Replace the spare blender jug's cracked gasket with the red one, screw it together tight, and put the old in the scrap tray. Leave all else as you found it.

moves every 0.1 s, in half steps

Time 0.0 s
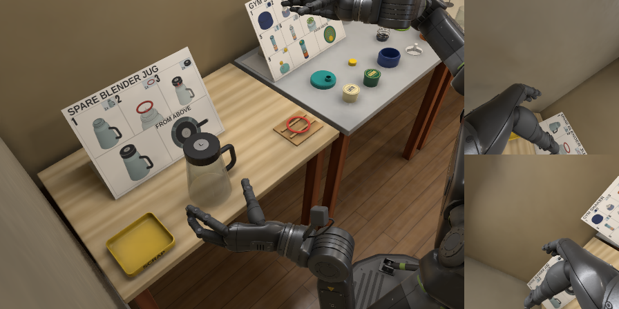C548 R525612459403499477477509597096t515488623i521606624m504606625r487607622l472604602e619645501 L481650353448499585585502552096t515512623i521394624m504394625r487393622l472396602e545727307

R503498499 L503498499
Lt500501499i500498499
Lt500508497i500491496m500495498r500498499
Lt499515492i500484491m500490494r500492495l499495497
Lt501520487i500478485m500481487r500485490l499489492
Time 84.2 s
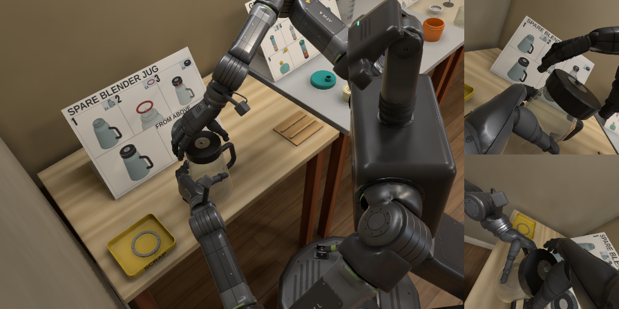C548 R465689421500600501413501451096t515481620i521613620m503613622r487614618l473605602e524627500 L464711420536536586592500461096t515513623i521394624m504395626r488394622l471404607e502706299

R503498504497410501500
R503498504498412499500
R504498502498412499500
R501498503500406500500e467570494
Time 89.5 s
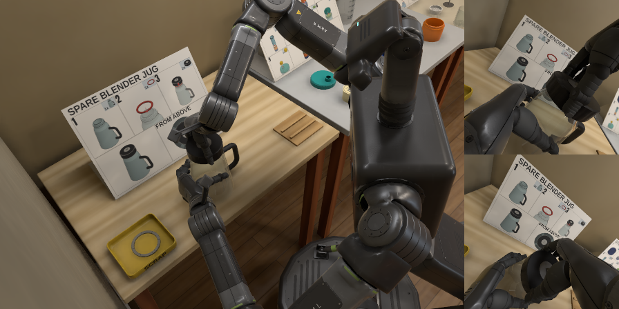C548 R463689422500600500446500584091t516493624i521599626m505599625r487597621l472595607e511615467 L464711420538535586591500460096t514513623i521395624m505396626r488396622l472406607e502706299

Rt499500500i501500500m500501500r500501500
Rt499499499i500501500m500501500l500501499
R505502503498506499500t500499499m500502500r500502500l500502499
R505502503498504499500t500498499i499501500m500502500r500502500l500503499
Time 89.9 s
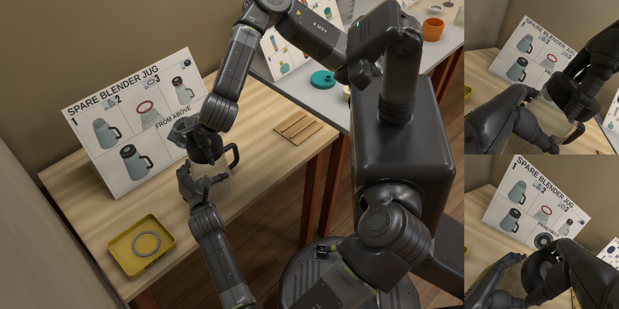C548 R464690422500600500448500585096t514491623i523603625m505602625r487599621l473594607e511616467 L464711420537535586592501460096t514514622i521395624m505396626r488397622l472406607e502706299

R508500506500492500500t500494497i499502499m500505500r500505500l499506497
R513500509500478500500t500490495i499511495m499511497r500512498l500508496
R514498507500460500500t500491495i498513493r500512497l500511494
R510498503500450500500t501499500i498501499m499496500r500494501l500503498
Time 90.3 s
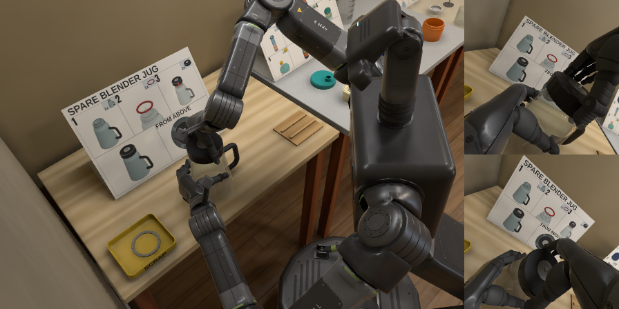C548 R465690423500600500437500578096t515482619i522609623m504611623r487610620l472604603e513615471 L464711420537535586592501460096t514514622i521395624m505397626r488397622l472406607e502706299

R504498500500462500500t501501501m500494502r500495502l500497502e514498530 Lt503465505i498513503m499513500r500504501l500497499
R502498501m500495502r500497502
R503498499498496499500t500503502m500497501r500498500l500495502
R504498497500498500500t500503502i501500500m500494500r500495500
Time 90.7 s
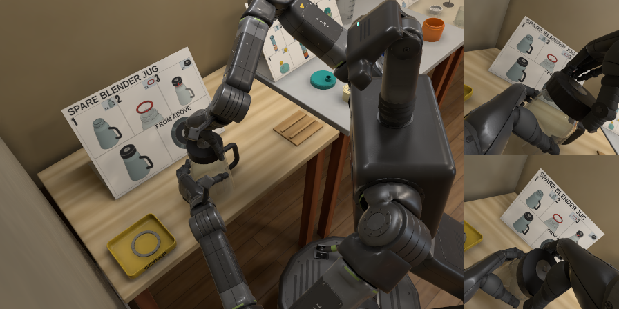C548 R465690423500600500425500566096t515483620i520605624m504605625r487605622l472599605e515615475 L464711420537535586592501460096t515514622i521395624m504397626r488398622l472404606e502706299

R504500497500498500500t500504502l500498501
R504500497500498500500t500504502m500495500r500495500l499505498 Lt504464505i499512503l500501500
Rt500504502m500494500r500495500l500501500
R503500499500498500500t500499500m500494500r500495500l500502499
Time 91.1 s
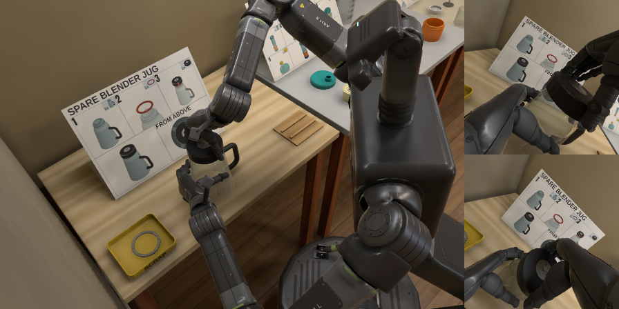C548 R465690423500600500424500565096t515485622i520605624m504599625r487598621l472600604e515615475 L464711420537535586592501460096t515514622i521395624m504397626r488398622l472405607e502706299

Rt500506502i501496501m500498500r500498500l500496502 Ll500498500
R503500499500498500500t500519505i500490503m500496501
Rt500533506i500485504m500493501
R503500499500500500500t500537505i500483504m500491500
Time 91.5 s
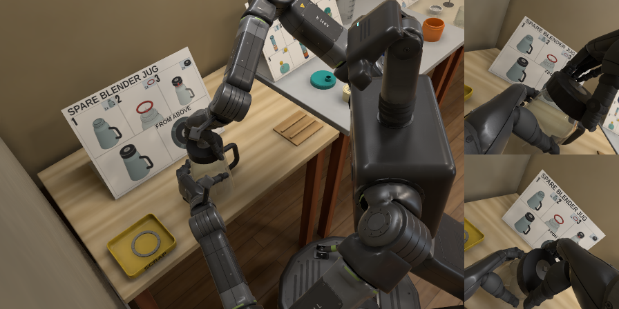C548 R465690423500600500424500565096t516487623i520604625m504598625r488595622l472597606e515615475 L464711420537535586592501460096t515514622i521395624m504397626r488398622l473404607e502706299

R502502501500516500500t499536505i500482504m500489500r500499500l500499500
R499502502500532500500m501488500
R499502502500544500500t501533504
R503502504500546500500t506533504m499487499r500495500l500502499
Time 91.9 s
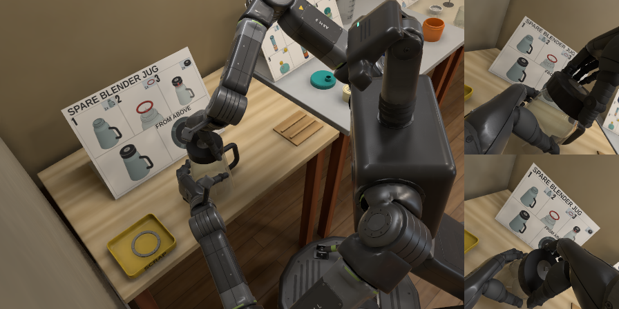C548 R465689422500600499435501576096t509490623i523602626m506599625r487596621l473593608e513615472 L464711420537535586592501460096t515514622i521395624m504397626r488398622l473405607e502706299

R504502505502534501500t510533504
Rt513532505i496484503m498486500r500494501
hold
Rt514532504m498486500r501493501
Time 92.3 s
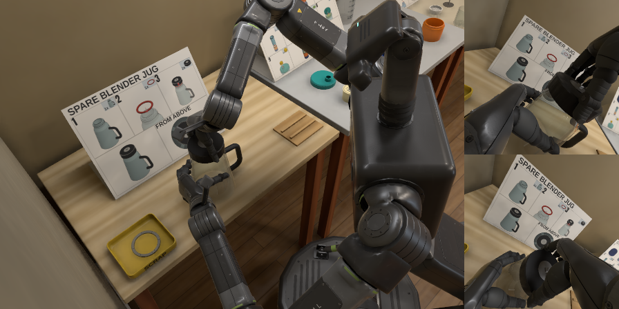C548 R465689423500600500445500583095t511490623i522601626m506599625r487596622l473593608e512616469 L464711420538536585591500459096t515514622i521397625m504399626r488399623l473404607e502706299

Rt513532504r501494501 Lt504463505
Rt506516504i498493502m499493500r500497500l500502499 Lt502482504i499505501m500505500r500501500l500499500
Rt498499500i500499500m501500500r499500500l500500501 Lt501500500i500499500m500501500r500501500l500501500
Rt498499499i500501500m500501500r500501500l500501500 L501500503500494500500t500501500m500499500r500499500l500499500
R504502502500504500500t499499499i500501500m500502500r500502500l500502499 Lt500501499i500498499m500498500r500498500l500498499
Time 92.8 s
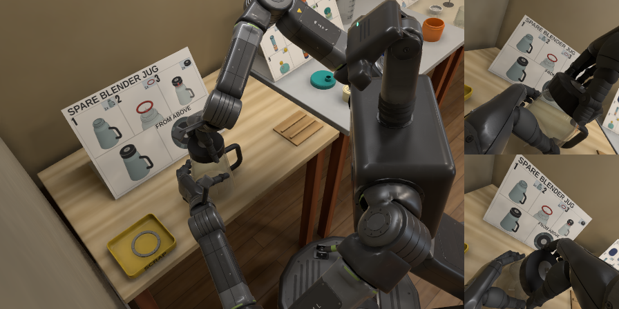C548 R465690423500600500445500584096t511488623i523602626m506600625r486597622l473592608e512616469 L464711420537536586592500460096t515517621i521397625m504398626r488399623l473405607e502706299

Rt500498498i500502499m500502500r500503500 Lt500501499i500497499m500497500r500497500l500499500
R504500502500500500500t500496498i500501499m500503500r500503500l500503499 L502498501500498500500t500501499i500496499m500497500r500496499l500498499
Rt502492496i499505497m499511497r501511499l499509496 L502498501500496500500t500506496i500488494m500489495r500490496l499491495
R504500500500498500500t503495498i498506496r501514496l499512494 Lt500511492i500484491m500487492r500485492l499481487
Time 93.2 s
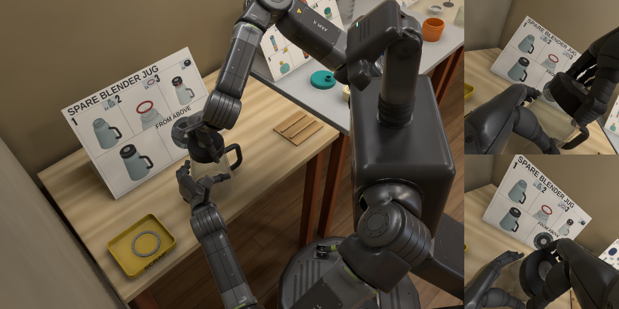C548 R465690423500600500445500584096t511484620i523604625m506605625r487602622l473597606e512616469 L464711420535536587593500462096t515521619i521393624m504393625r488393621l473402606e503707299

R504494500t503497499i497512493m499508497l499512493 L501496498t501513490i500486492r500489493l499482488
R502486501500498500500t502500501l500508495e507488499 L498490490t500508494i500490493m500491494r500493495
R502468501500496500500t502500500i500504498m499501499 L492484476t501500500i500493495r500495496
R502450501499494502500i501499501l500503498 L485474459t499496503i500495495l500497497
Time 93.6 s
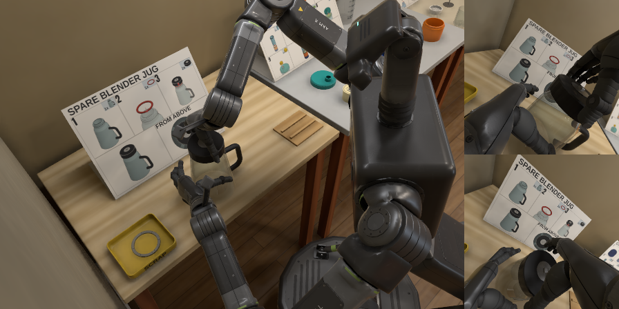C548 R465688423500600500444500583096t514482620i520615619m504613622r487613618l472609599e513614469 L463710418535535587593500463096t515532611i521380617m504380616r488381614l472384594e503706297

R503430499499494506500 L484468444t500496503i500499498
R499414497498496513500 L487458437t500497502
R499404497497500519500 L499450432
R497398496494502524500e540460505 L511442429
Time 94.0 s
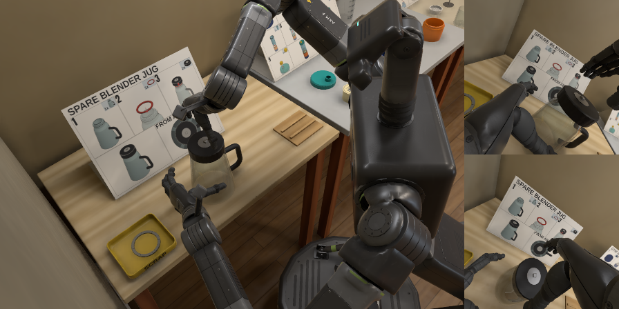C548 R465672423493600499442497581096t515482619i521613620m504613622r487613618l472611598e519608471 L460703406534535587593500463096t515527614i521379615m504379616r488379612l472384593e505699288

R498400495495504527500e542460501 L521434428
R500410496496504525500e536466500 L528430427
R499434497496502521500e524478501 L532428429
R500460500 L533430431
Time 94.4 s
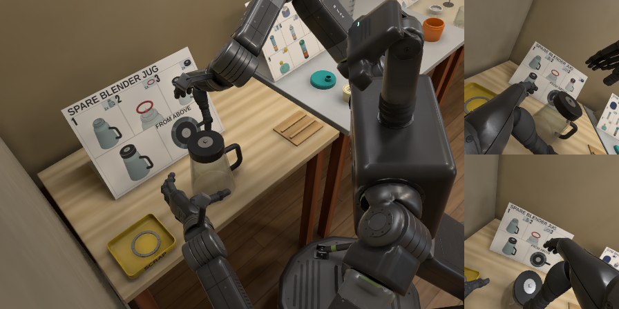C548 R463655421477597496444490583096t515481619i521613620m504613622r487613618l472611598e526601472 L465690392534536587593500463096t516527615i521379615m504379616r488379612l472384593e512690276

R502484501498500504500 L529442443
L521458459
L511476479
L506488492
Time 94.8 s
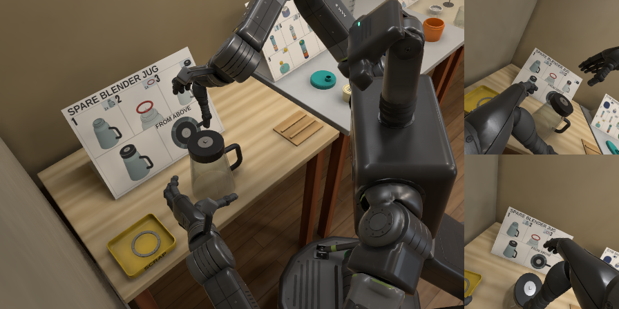C548 R463653421475597495445490583096t515481619i521613620m504613622r487613618l472611598e526601472 L469681382534536587593500463096t516527615i521379615m504379616r488379612l472384593e518683269

hold
hold
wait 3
R504496502 L502498505
hold
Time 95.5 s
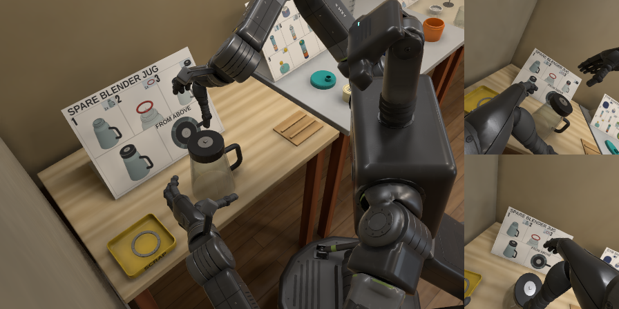C548 R463653421475597495445490583096t515481619i521613620m504613622r487613618l472611598e526601472 L469681382535535587593500463096t516527615i521379615m504379616r488379612l472384593e518683269

R504496502499500502500
hold
R502498501
hold
